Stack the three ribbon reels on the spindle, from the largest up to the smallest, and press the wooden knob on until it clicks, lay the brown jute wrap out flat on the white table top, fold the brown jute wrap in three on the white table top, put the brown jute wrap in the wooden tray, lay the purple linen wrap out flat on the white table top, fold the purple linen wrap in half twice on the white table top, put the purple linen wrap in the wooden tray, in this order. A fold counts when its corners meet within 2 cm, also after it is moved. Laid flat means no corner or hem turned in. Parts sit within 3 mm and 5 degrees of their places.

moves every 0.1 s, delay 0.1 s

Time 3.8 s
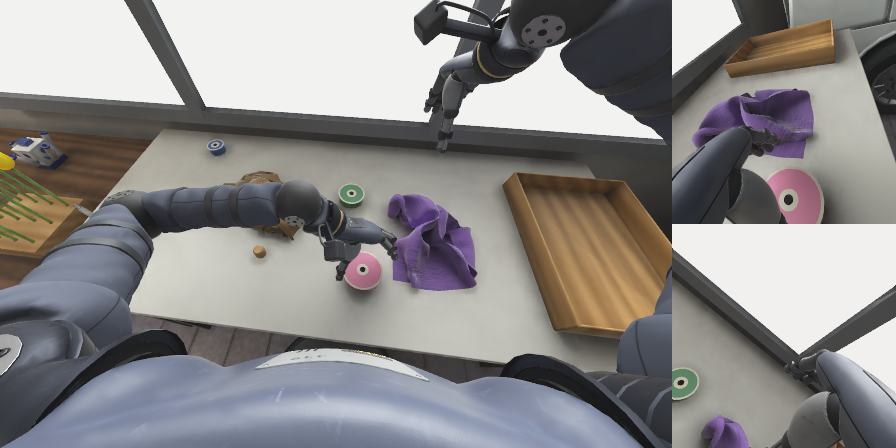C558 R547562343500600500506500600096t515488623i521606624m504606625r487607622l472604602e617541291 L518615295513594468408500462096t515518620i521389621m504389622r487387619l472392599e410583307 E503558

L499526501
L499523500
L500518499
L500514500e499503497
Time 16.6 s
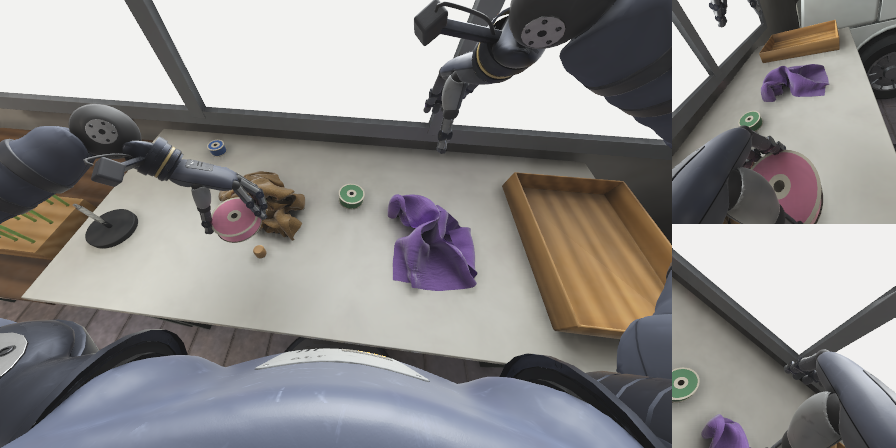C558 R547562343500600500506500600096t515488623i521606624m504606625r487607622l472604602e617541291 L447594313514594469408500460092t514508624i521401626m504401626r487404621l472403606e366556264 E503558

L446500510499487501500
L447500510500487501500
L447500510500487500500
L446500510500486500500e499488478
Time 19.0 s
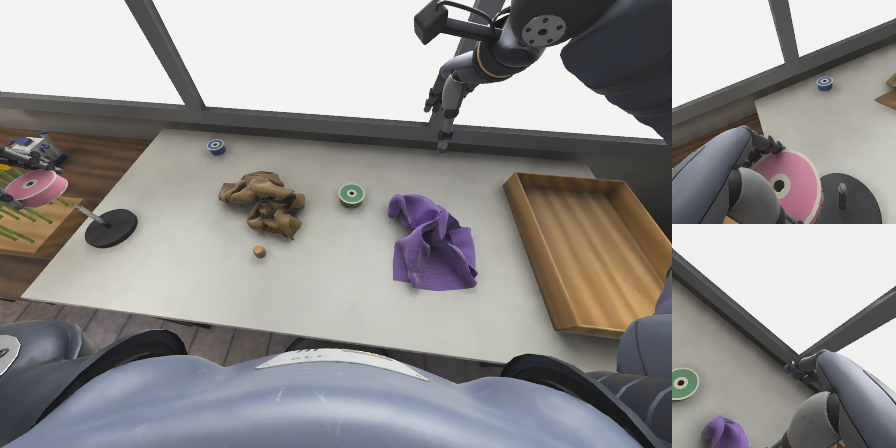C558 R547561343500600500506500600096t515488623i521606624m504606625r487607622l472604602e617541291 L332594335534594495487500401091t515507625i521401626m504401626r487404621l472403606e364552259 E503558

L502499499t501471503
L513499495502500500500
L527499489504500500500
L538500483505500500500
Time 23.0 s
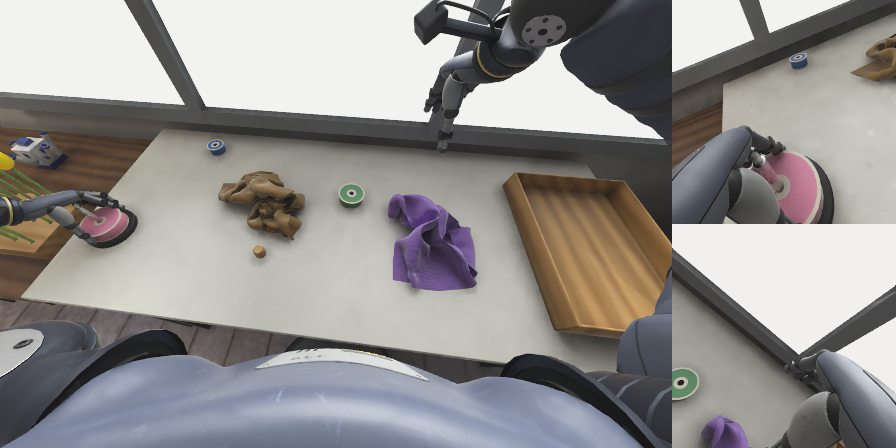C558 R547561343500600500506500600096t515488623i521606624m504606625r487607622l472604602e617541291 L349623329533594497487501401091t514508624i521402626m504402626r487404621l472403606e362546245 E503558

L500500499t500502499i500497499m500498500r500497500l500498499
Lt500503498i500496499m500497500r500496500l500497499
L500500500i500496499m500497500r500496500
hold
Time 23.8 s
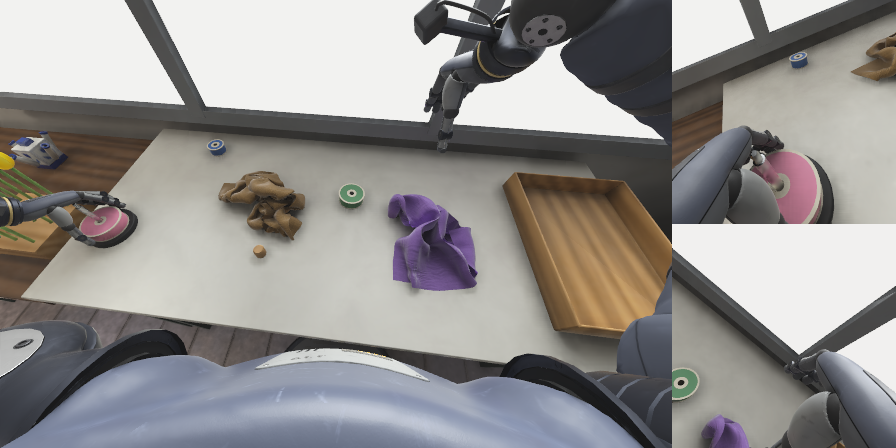C558 R547561343500600500506500600096t515488623i521606624m504606625r487607622l472604602e617541291 L349623329533594496487501401096t514512622i521394624m504393625r487393621l472397603e362546245 E503558

Lt501503499
Ll499496497
Li500499500
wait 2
L500483500t500496502i500504502m500505501r500505502l500503502
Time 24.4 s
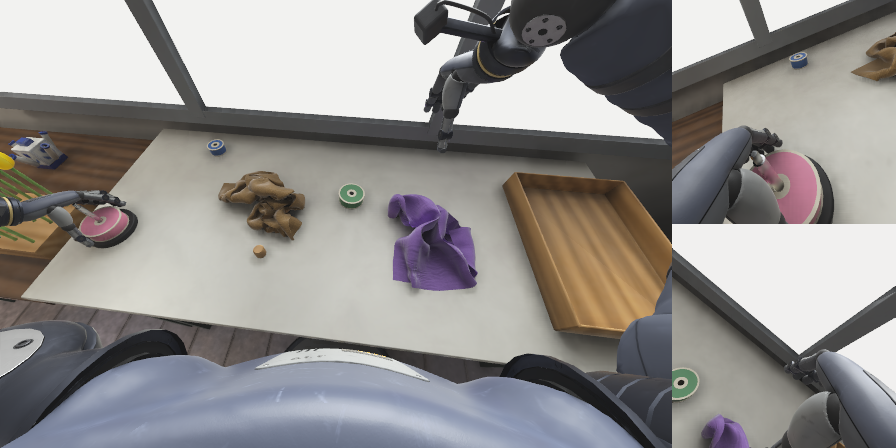C558 R547561343500600500506500600096t515488623i521606624m504606625r487607622l472604602e617541291 L349623329533594496487501401096t515516621i521391622m504390624r487389619l472395602e362546245 E503558

L500466500i500505502
L501454500t500496502m500505501
L505450500t500496501i500503501m500504500r500505501
L516454502t500496501m500503500
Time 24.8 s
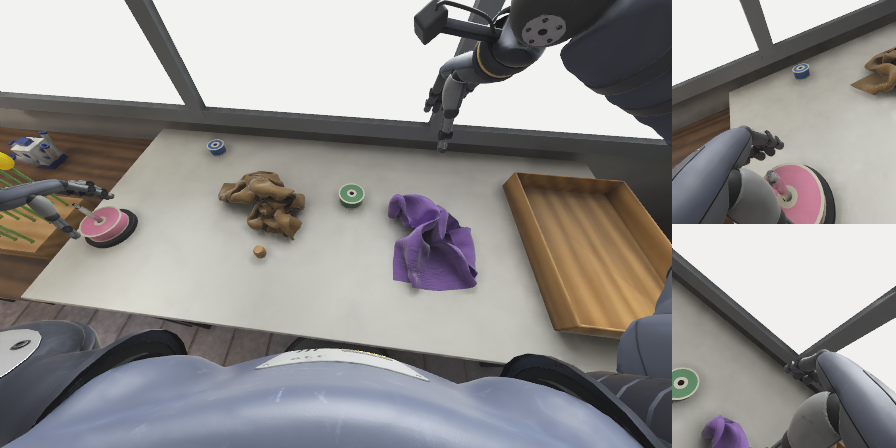C558 R547561343500600500506500600096t515488623i521606624m504606625r487607622l472604602e617541291 L349610329533594497487501401096t515512623i521395624m504395625r487394621l472398604e363542241 E503558

L529463505t500501500i500503501m500501500
L541476507500502500500t500499501i500502501m500501501
L549489507500503500500
L552498507500503499500
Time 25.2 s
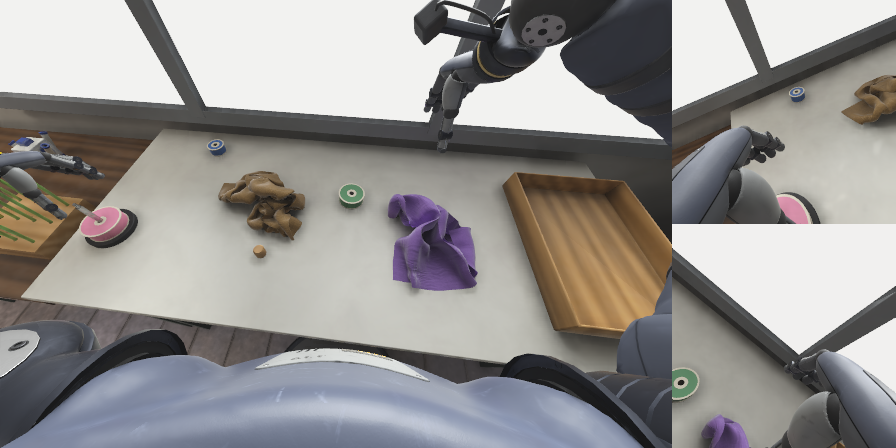C558 R547561343500600500506500600096t515488623i521606624m504606625r487607622l472604602e617541291 L361594331532595496486501401096t515511623i521398625m504397625r487398622l472398604e363536235 E503558

L552504508500503499500
L552506508
L552506508500502500500
L552506508500503500500
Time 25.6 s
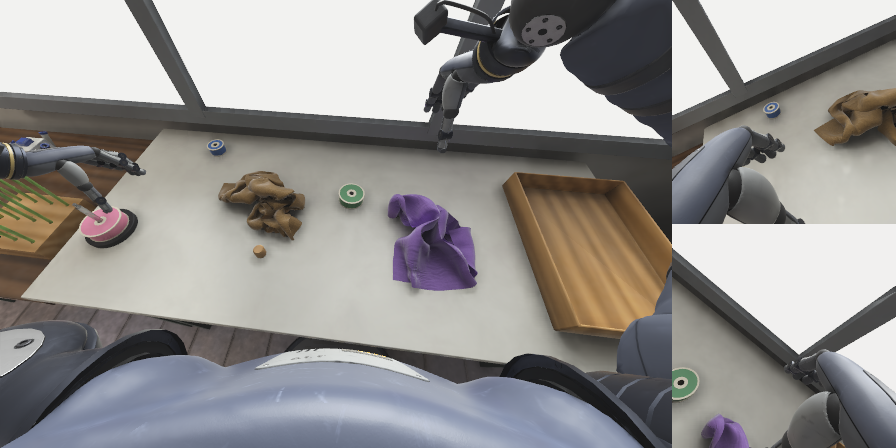C558 R547561343500600500506500600096t515488623i521606624m504606625r487607622l472604602e617541291 L384595334532594495482501402095t515508624i521398626m504398626r487398622l472398604e363535235 E503558

L552506508500503499500
L551507508500502499500
L551507507500502500500
L552506508500502500500
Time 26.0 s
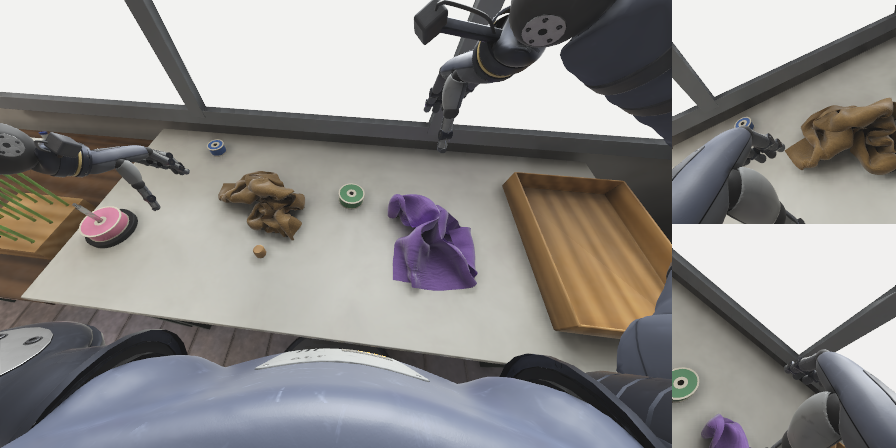C558 R547561343500600500506500600096t515488623i521606624m504606625r487607622l472604602e617541291 L407598337532594493478500402095t515508624i521398626m504398626r487398622l472398604e363540242 E503558

L552506508500502499500
L551506508500502499500
L551506508500502500500
L552506508500502500500
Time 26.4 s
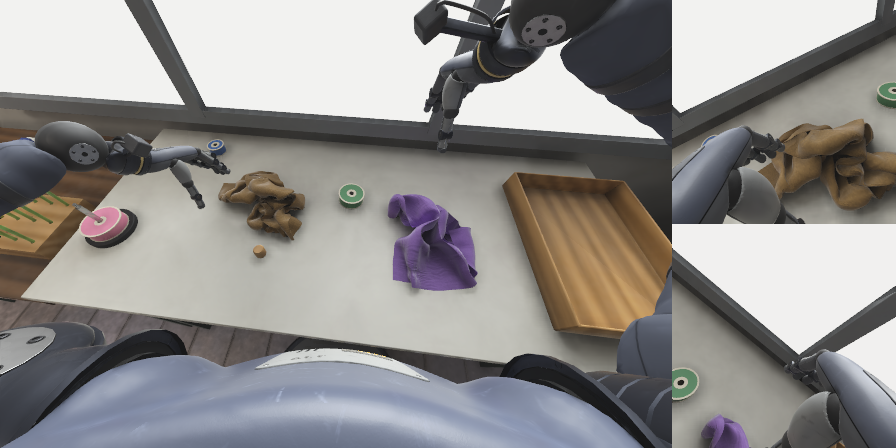C558 R547561343500600500506500600096t515488623i521606624m504606625r487607622l472604602e617541291 L430601341533594492475500403095t515508624i521398626m504398626r487398622l472398604e363552254 E503558

L552506507500503500500e515530538
L552506507
L551506508500502500500
L551507508500503500500
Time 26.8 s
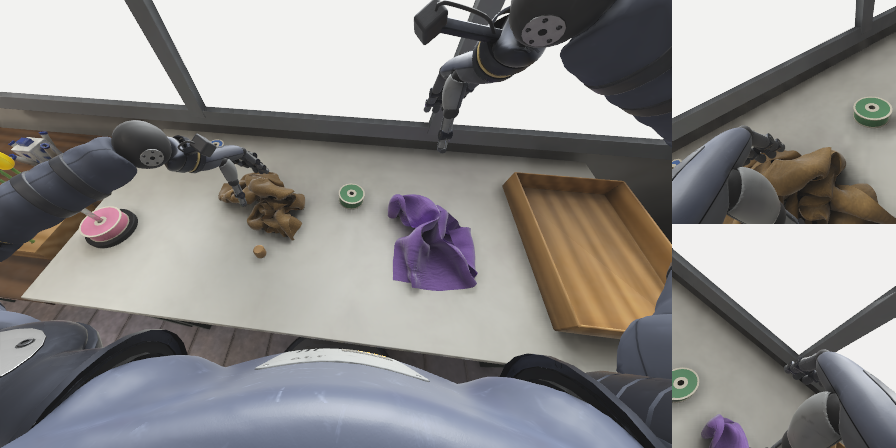C558 R547562343500600500506500600096t515488623i521606624m504606625r487607622l472604602e617541291 L453603344532594490471500404095t515508624i521398626m504398626r487398622l472398604e370566271 E503558

L552507508
L552506507501502500500
L551506507501503500500
L551506507
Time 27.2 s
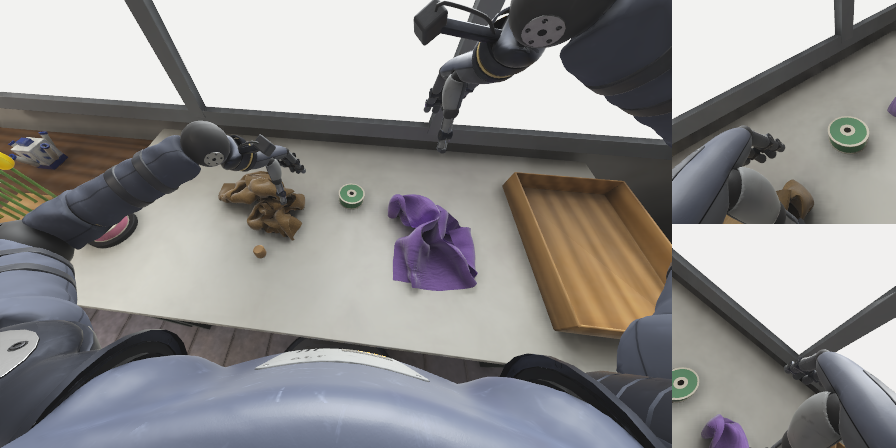C558 R547562343500600500506500600096t515488623i521606624m504606625r487607622l472604602e617541291 L476606348532594489468500405095t515508624i521398626m504398626r487398622l472398604e384578288 E503558

L551507507500502500500
L551506508500502499500e541510527
L549506507500502499500e539507523
L539504505500502500500
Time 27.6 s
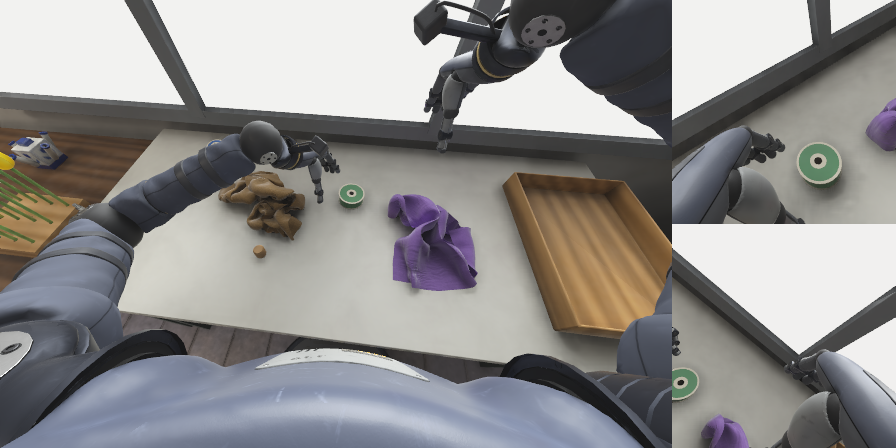C558 R547562343500600500506500600096t515488623i521606624m504606625r487607622l472604602e617541291 L498609351531594488464500407095t515508624i521398626m504398626r487398622l472398604e402584302 E503558

L529503504
L520502503501501500500
L514502502
L508501501
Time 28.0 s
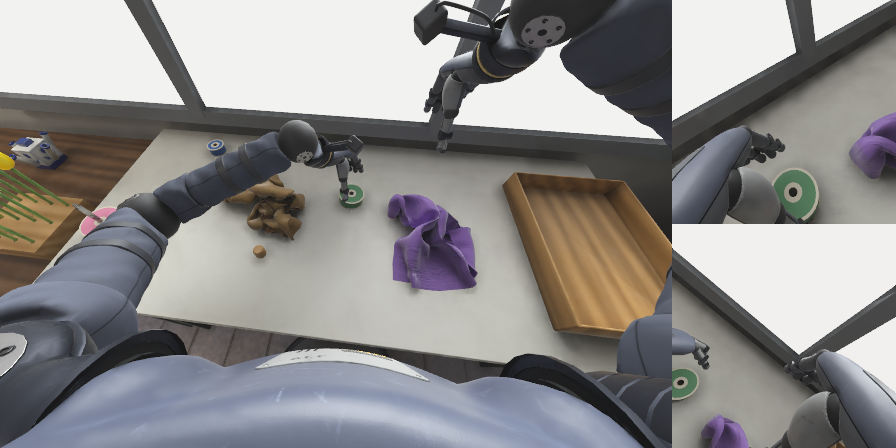C558 R547562343500600500506500600096t515488623i521606624m504606625r487607622l472604602e617541291 L512611353531594487462500407095t515508624i521398626m504398626r487398622l472398604e415586308 E503558

hold
hold
hold
hold
L499512503500500499500
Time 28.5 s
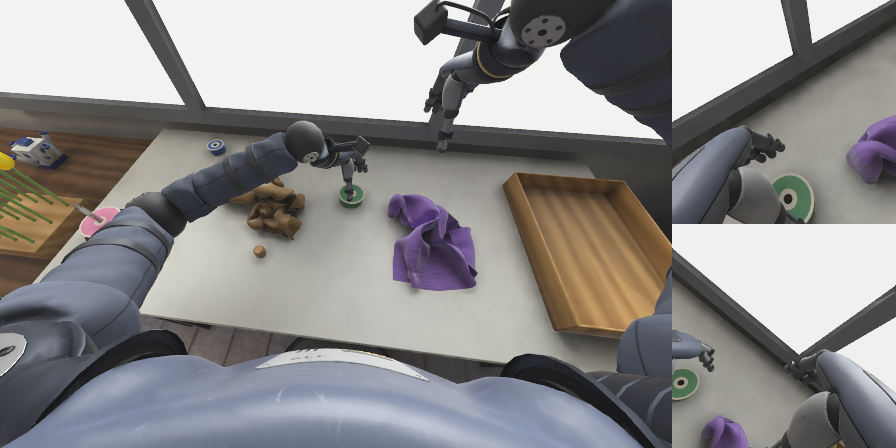C558 R547562343500600500506500600096t515488623i521606624m504606625r487607622l472604602e617541291 L515611353531594487462500407095t515508624i521398626m504398626r487398622l472398604e417586308 E503558

L498524505499500499500
L497527505
L498524503
L499521501
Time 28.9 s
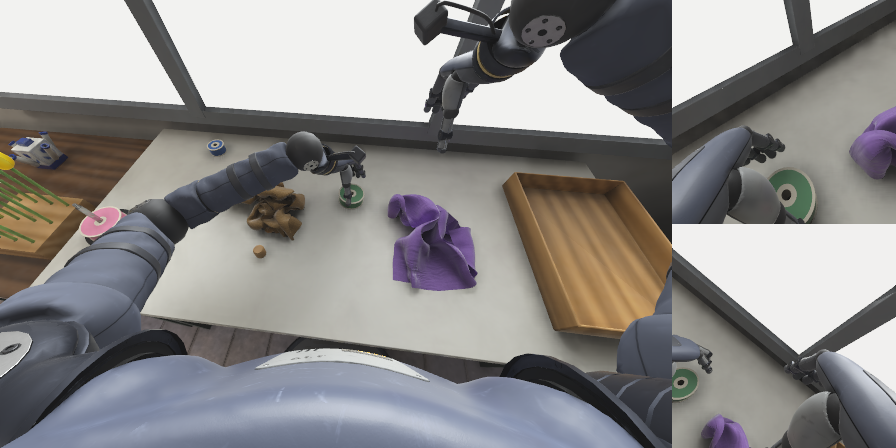C558 R547562343500600500506500600096t515488623i521606624m504606625r487607622l472604602e617541291 L514619355532594486462499408095t515508624i521398626m504398626r487398622l472398604e416590306 E503558

L500519500
L500511500
hold
hold
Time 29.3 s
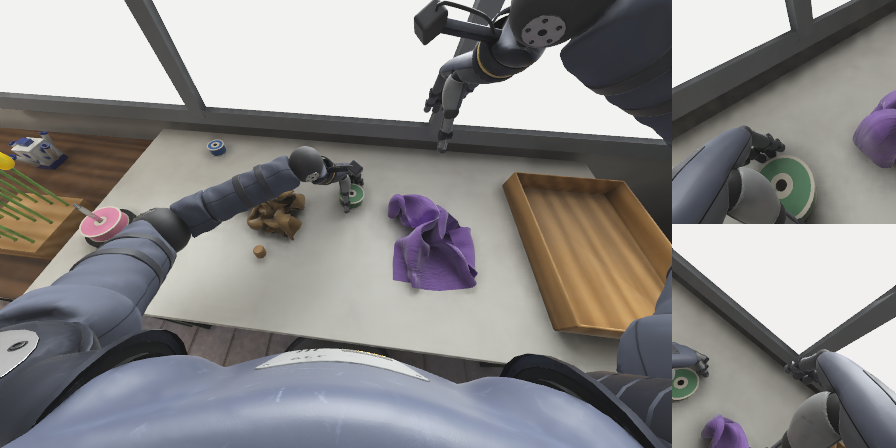C558 R547562343500600500506500600096t515488623i521606624m504606625r487607622l472604602e617541291 L514627355532594486462499407095t515508624i521398626m504398626r487398622l472398604e416593304 E503558

hold
L500500500
Lt500495500i500504500m500504500r500504500l500504502
hold
Li500504499m500504499r500504500
Lt500502501i500503500m500504500r500504500l500502501
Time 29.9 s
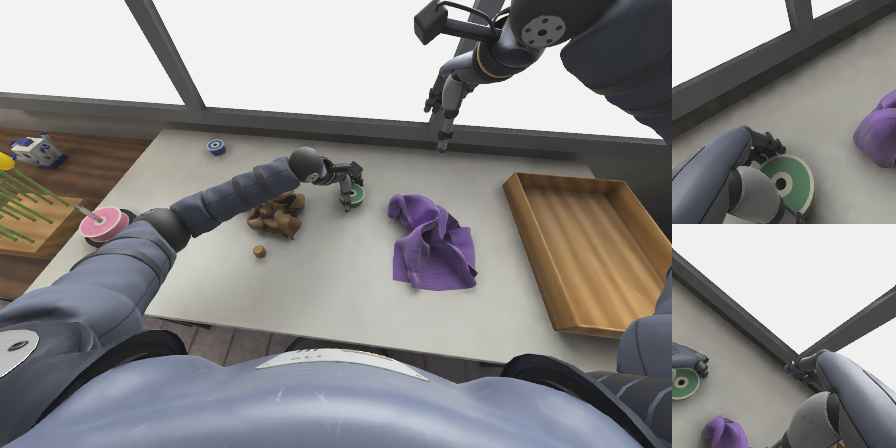C558 R547562343500600500506500600096t515488623i521606624m504606625r487607622l472604602e617541291 L514627355532594487462500407088t515505624i521403626m504402626r487401622l472402606e416593304 E503558

Lt500504499i500504500m500505500r500504500
Lt500505499i500505500m500505500r500504500l500502501
Lm500505500r500504500l500503501
Li500504500m500505500r500505500l500503501
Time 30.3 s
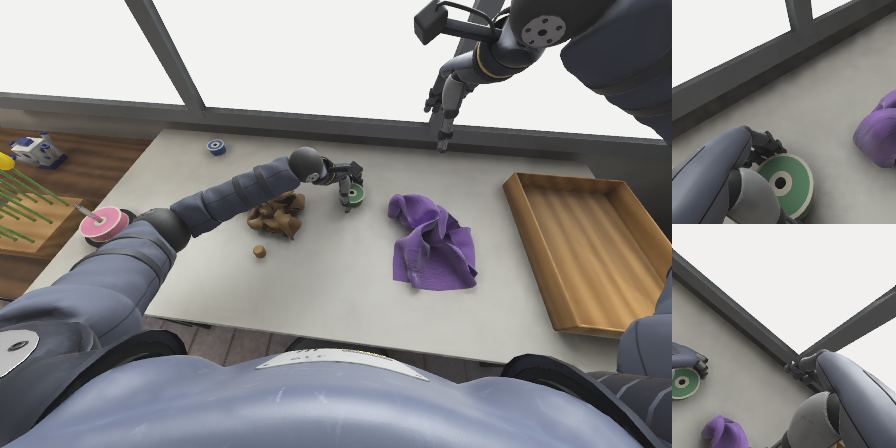C558 R547562343500600500506500600096t515488623i521606624m504606625r487607622l472604602e617541291 L514627355532594487462500407085t515508624i521408625m504407625r488405622l472404606e416593304 E503558

Li500505500m500505500r500505500l500503501
Li500505500m500505500r500505500l500507502
Li500505500m500505500r500505500l500510502
Li500505500m500505500r500505500l500509501
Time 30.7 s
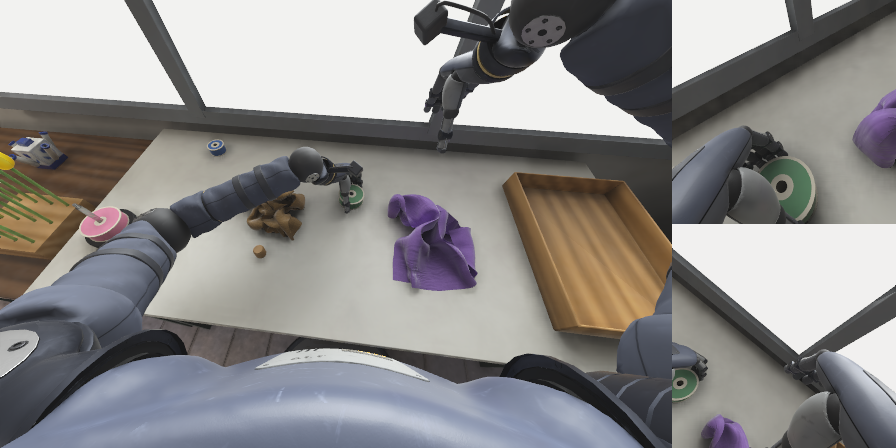C558 R547562343500600500506500600096t515488623i521606624m504606625r487607622l472604602e617541291 L514627355532594487462500407080t515508624i521413625m504413625r488411622l472410609e416593304 E503558

Li500505500m500505500r500505500l500506500
Li500505500m500505500r500505500l500505500
Li500505500m500501500r500505500l500505500
Li500505500m500499500r500505500l500506500
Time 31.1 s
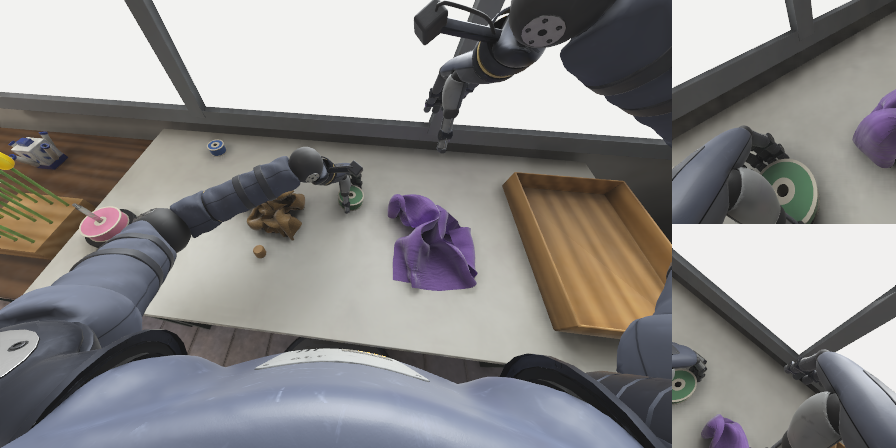C558 R547562343500600500506500600096t515488623i521606624m504606625r487607622l472604602e617541291 L514627355532594487462500407075t515509624i521419625m504418626r488417622l472419609e416593304 E503558

Lt500498501i500501500m500501500r500506500l500502500
Lt500485503i500505499m500504499
Lt501472504i500511499m500508499r500502500
Lt501464502i500517497m500510498r500502500
